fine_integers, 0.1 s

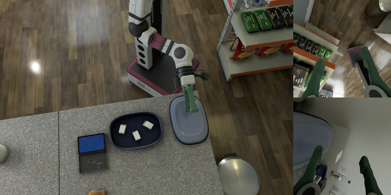R 438 -463 110, 66 -65 -37, 26 -26 93, 100. L 562 212 126, 0 0 -100, 0 -100 0, 100. Camera 539 -814 997, -27 30 -91, 80 60 -4
43757,-46349,10952,18371,7641,5199,10000,56224,21172,12603,31412,25,-1,10000

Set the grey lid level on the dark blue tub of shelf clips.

43773,-46355,9638,18353,7671,5211,6000,56218,21161,12602,31413,25,0,10000
